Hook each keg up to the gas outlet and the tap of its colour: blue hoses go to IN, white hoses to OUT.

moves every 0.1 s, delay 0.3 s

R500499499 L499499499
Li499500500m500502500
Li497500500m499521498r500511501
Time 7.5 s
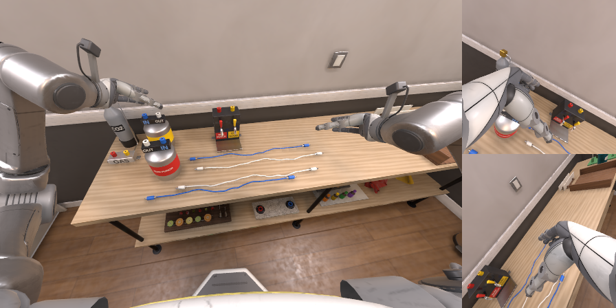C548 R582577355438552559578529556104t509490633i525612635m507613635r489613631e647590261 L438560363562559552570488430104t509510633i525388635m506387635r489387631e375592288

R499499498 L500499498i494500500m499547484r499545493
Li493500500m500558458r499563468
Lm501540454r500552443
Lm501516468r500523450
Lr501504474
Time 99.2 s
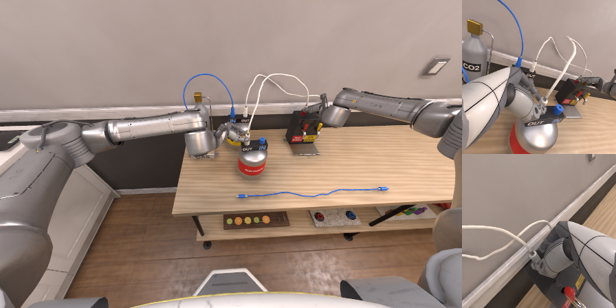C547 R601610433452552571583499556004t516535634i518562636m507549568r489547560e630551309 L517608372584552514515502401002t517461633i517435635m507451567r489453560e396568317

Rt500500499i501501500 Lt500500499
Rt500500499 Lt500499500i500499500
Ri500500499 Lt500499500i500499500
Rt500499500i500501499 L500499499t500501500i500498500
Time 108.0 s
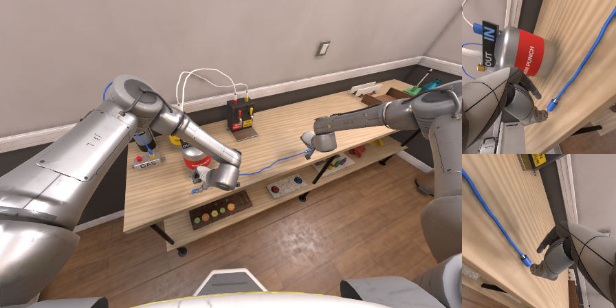C548 R612654406550582527461494592016t515528634i516574635m507547580r489543571e617544318 L462654341445582482538506408017t515473634i516426635m507453580r489457571e443548330

R501503500 L498503499
R503507501 L496508499
R505512502 L495513499
R505516503 L494516499
R503515502 L495515499
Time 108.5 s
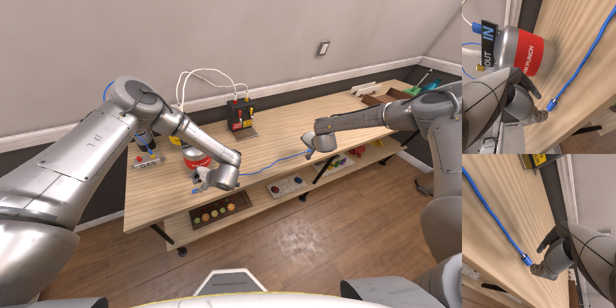C548 R613655406550582527461494592016t515528634i516574635m507547580r489543571e617545319 L462655341445582482538506408017t515473634i516426635m507453580r489457571e443549330

R501512500 L497512499
R500507498 L499508499
R500505498 L500505499
Rt500499501
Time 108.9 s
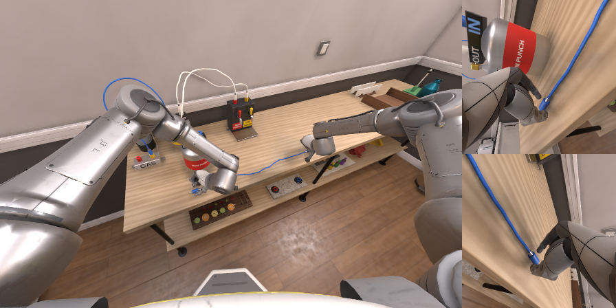C548 R615662407550582526461494592016t515528634i516574635m507547580r489543571e615551319 L460662341445582482538506408017t515473634i516426635m507453580r489457571e443554330

hold
Rt500500501i500497500 L499503500t501497500i500502500
Rt500504500i500496500 Lt501496500i500503500
Ri500496500 Li500503500
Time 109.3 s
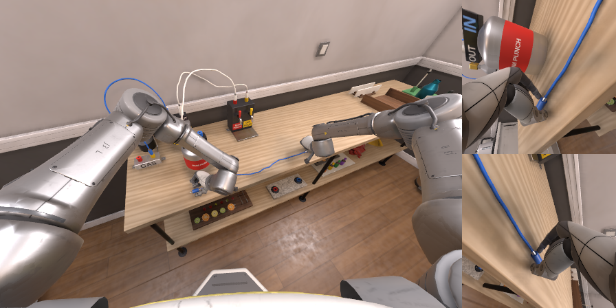C548 R615663408551582527461494592015t515529634i516574635m507547580r489543571e615553321 L460663341445582482538505408016t515472634i516426635m507453580r489457571e444556331

Rt501505500i500495500 Lt501495500i500504500
Lt501495500
Rt501505500i501495500 Lt501495500i500504500
Rt501506500i501495500 Lt501494500i500504501
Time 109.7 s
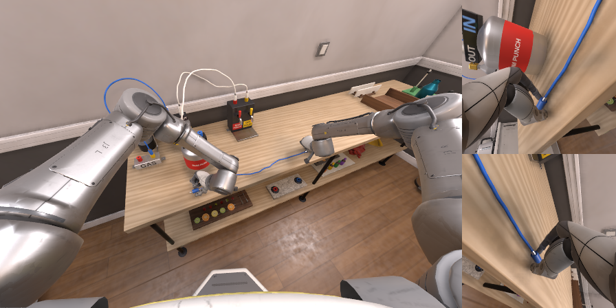C548 R615663408551582526461495592013t515530634i516570635m507547580r489543571e615553321 L460663341445582482538505408014t515471634i517429635m507453580r489457571e444556331

Rt501507500i500495500 Lt501493499i500504500
Rt501508499i500495500 Lt501492499i500505500
Rt502509499i501495500 Lt502491499i501506500
Rt501511497i501494498 Li501505500
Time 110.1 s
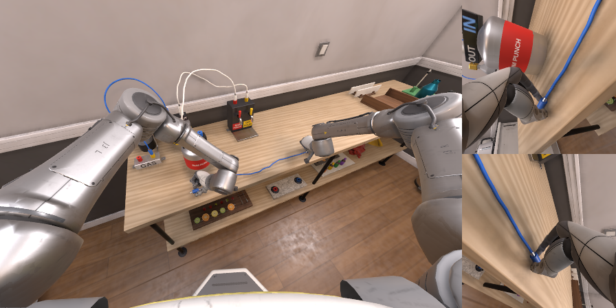C547 R615663408551582526461495592009t515531635i517564636m507547580r489543571e615553321 L461663342445582482538505408011t515470635i517433636m507453580r489457571e444556331

Rt503522493i503485493m500500497r500501497 Lt502491499
Rt504532488i505476488r500500497 Lt502485496i502510496m500500499r500500499
Rt504534487i504475488m500500496r500500497 Lt503474491i503520491m500500497r500500497
Rt504533487i505476489m500500497r500500497 Lt504466487i505527487m500500496
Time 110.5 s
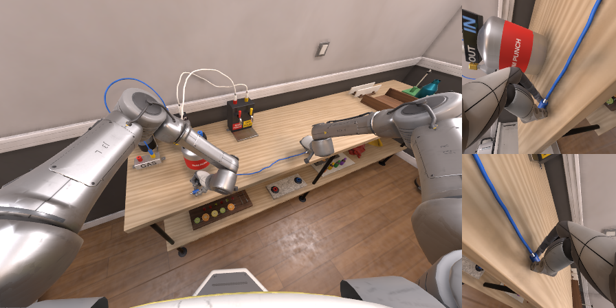C547 R615663408551582526461495592007t515532635i517562636m507547580r489543571e614553322 L461663342445582482538505408008t515470636i517438636m507453580r489457571e444556331

Rt504533487m500500497r500500497 Lt504466487i505524488r500500497
Rt504532487m500500497r500500497 Lt504466488m500500497r500500497
Rt504532488m500500497r500501497 Lt504467487m500500497r500500497
Rt504532488m500500497r500501497 Lt504467487m500500497r500500497
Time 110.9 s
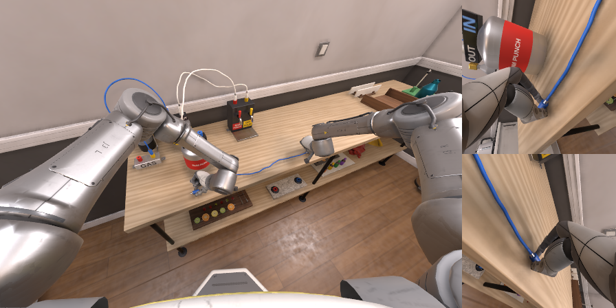C547 R615663408551582526461495592005t516533635i517560635m507547576r489544567e614553322 L461663342445582481538505408006t515469635i518442635m507453576r489457569e444556331

Rt504532488m500500497r500501497 Lt504466487m500500497r500499497
Rt504532488m500500497 Lt504466487i504523489m500500497r500499497
R499502500t506541481i507468482m500500497r500501498 L498502501t506458482i507531483m500500497r500499497
R498499499t506543480i507466481m500501497 L497500501t506456480i507533481m500500497r500499498
R495493496500500503500t506544479i507465480r500502499 L493494500503499498500t506456479i506534480m500499498
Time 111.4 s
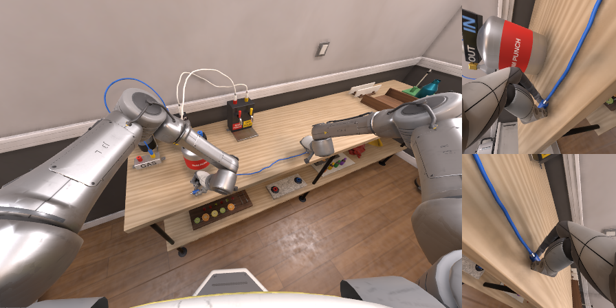C547 R615663408551582526461495592005t516533635i517560635m507548571r489545562e614553322 L461663341445582481538505408006t515469635i518442635m507453573r489456564e444556331

R491483490500500505500t506543479 L488486499504498496500t506456479m500499498r500498499
R486472482499501507500t505540482i506467482e517480487 L480478497505498494500t506459481i507532482
R480466475498502510500t504534486i505472486 L472474495506498492500t504466487i504526488m500499498r500499498
R474467471498502513500t504530489i504476489 L466475494508497491500t503474492i503518493r500499498
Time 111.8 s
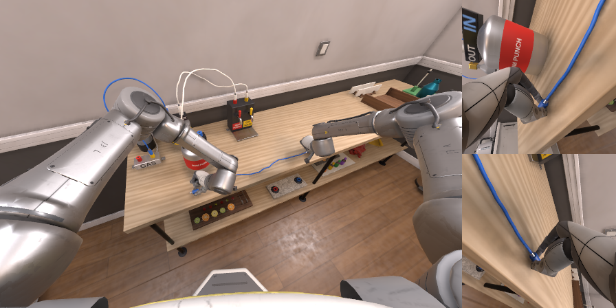C548 R614662406549583526461495592005t516534635i518561635m507549568r489546560e615551319 L459662341447583482539505408005t515468635i518441635m507452569r489455561e442554330

R469471470497503514500t504534486i505472486 L462479494508497490500t504471490i504522490r500500499
R467474470496503514500t505538484i506469484 L460481495508497489500t504469488i504529486
R464475471496502514500t505541481i507465481 L459483494507497490500t505465485i506533483m500500501r500500501
R462477471497502513500t506543479i508464479 L459485494507497490500t505462482i507535480
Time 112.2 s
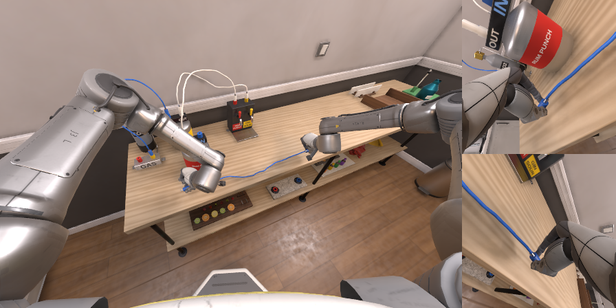C548 R606651397538590523464491593005t516534635i517561635m507549568r489547560e624542312 L449654340457589489543509410005t516466635i519439636m507451567r489453559e428544329

R460478471497503513500t506542479 L459486494508497490500t506458480i508538477
R459479473496503513500t506542479 L457488494508496490500t506458480
R458479475496502513500t506542479 L457489496507497490500t506459480
R457479476497502513500t506542480 L457490498507497490500t506458480
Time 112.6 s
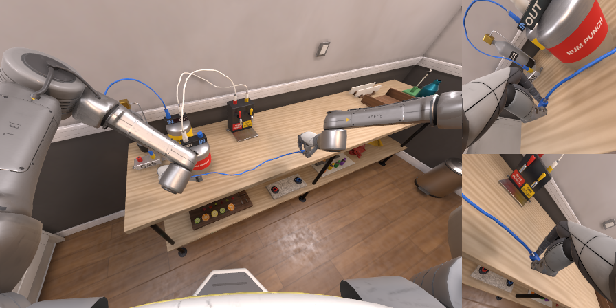C548 R590641385520596518469489595004t516534635i518561635m507549568r489547560e630534305 L432647338472596498548512413005t516466635i517439636m507451567r489453560e406533321

R456480477497502514500t506542480e498495500 L458491499508497490500t506458480i508538478e444496450
R457480479497502514500t506542480 L457492500508497490500t505461482i507535480e442505441
R456479481497502513500t506542480 L456492503508497490500t505467487i506530485e447505437
R456478484497502513500t505538482i507467482 L456491507508497490500t505464484i507533482e461503443
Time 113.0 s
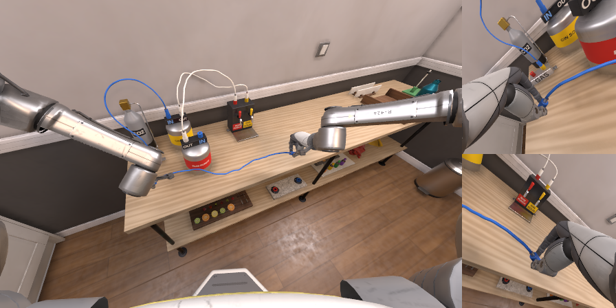C548 R572632374502599513476488596004t516535635i517561635m507549568r489547560e633531302 L415642337487599508554514417005t516466635i518439636m507451568r489453560e384527306

R456478486497503514500t506542480i508463479 L458493509508497490500t506460481i508537479e470502449
R456478489496503514500t506542480 L459494511509497489500t506458480i508538478e476504453
R457478492496502514500t506542480 L459494514509497489500t506458480
R456477495497502515500t506542480 L460494517509496488500t506458480
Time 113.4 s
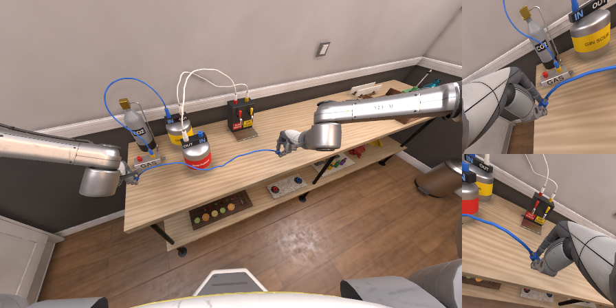C548 R553622366483598509481487597004t516534635i517561635m507549568r489547560e632528303 L397638340502598519560514421005t516466635i517439636m507451568r489453560e363527280

R456476498497503516500t506542480 L462495519510496488500t506459480
R457477502497503516500t506542480 L465497521510496488500t506459480i508538477e492513484
R458478506497502516500t506542480 L469498524509497488500t506459480e492522487
R458480511497502516500t506542480 L473499526510496487500t506459480i508538478e492529489
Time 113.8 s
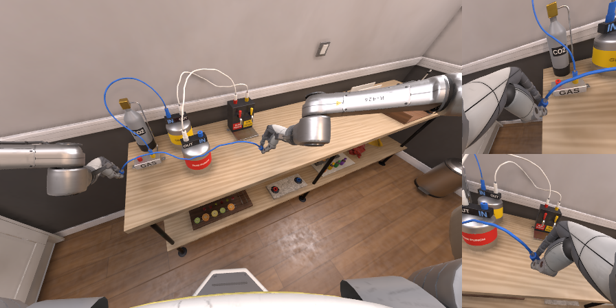C548 R532611362463593505488490599004t516535635i517561635m507549568r489547560e628529308 L380635346516593531566513426005t516466635i518439636m507451568r489453560e355528263

R458482516497503517500t505542480 L478501526511496486500t506459480e493534492
R460485522497504517500t505542480 L485504525511496486500t506459480e493540493
R462491527497503517500t505542480 L493506524510496487500t506459480
R464497530497503516500t505542480 L501508520510496487500t506459480
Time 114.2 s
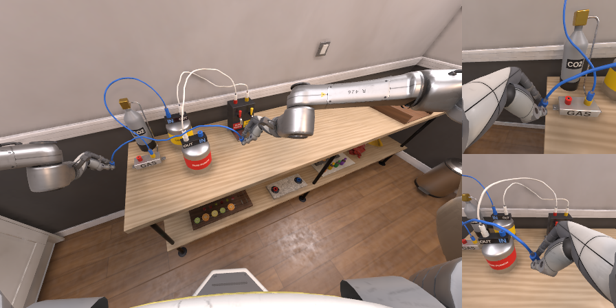C548 R512602365443582502494493600004t516535635i517561635m507549568r489547560e621532315 L366634357531584545572510431005t516466635i518439636m507451568r489453560e351535256

R467503533498503515500t505542480 L509511516510496487500t506459480
R472506531499503512500t505542480 L511512511509495489500t506459480
R479507526499502509500t505542480 L512511506508496491500t506459480
R486506519500502506500t505542480e482512510 L511507502506497493500t506459480
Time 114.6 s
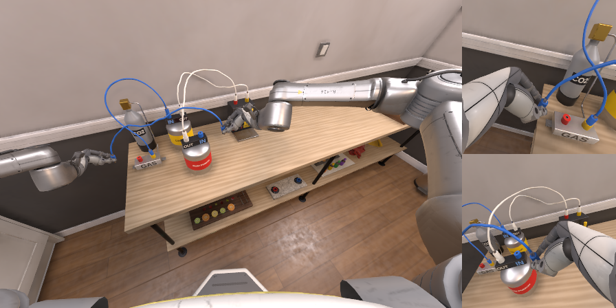C548 R494598376425566501500498600004t516535635i517561635m507549568r489547560e611542323 L363637368544569558577505436005t516466635i517439636m507451568r489453560e349553253

R493504511t505542480e487508506 L507504500t506459480
R498502504501501501500t505542480e493506503 L505501500502499498500t505462482i507536480
R501501501500500501500t504535485i506469484 Lt504469488i506529486m500500499r500500499
Rt503527490i505476490m500501498r500500499 Lt503477492i504521491m500500498
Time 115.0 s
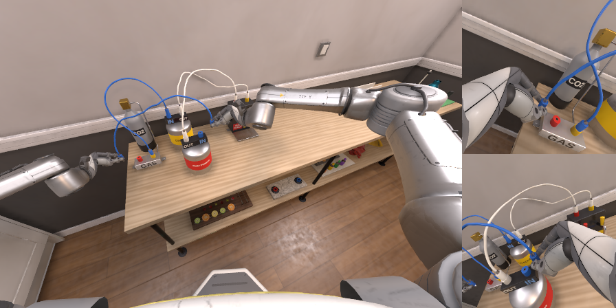C548 R483600388417555501502501600004t516535635i517561635m507549568r489547560e601550329 L367641371549556567580501440005t516466635i517439636m507451568r489453560e351572247

R501499499t502521493i503482493m500501499 Lt502479493i503519492m500500499
Rt502521493 Lt503479493
Rt502521493m500499501 Lt503480493i500520491m500500501r500500501
Rt502521493 Lt503479494
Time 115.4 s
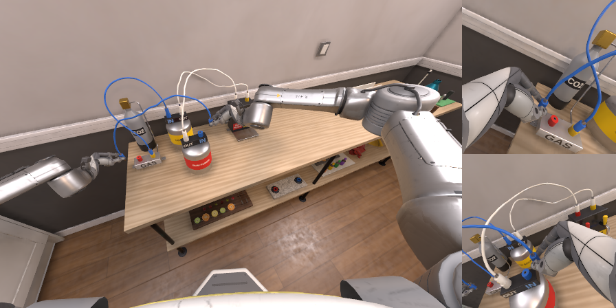C548 R482600389416554502503501600005t516534635i517562635m507549567r489547560e600550329 L368641372549554568581501441005t516466635i519439636m507451567r489453559e351574246

R503500499t502521493r500500501 L504498499t503479494
R504500499t502521493 L505498499
Rt502521493
Rt502521493
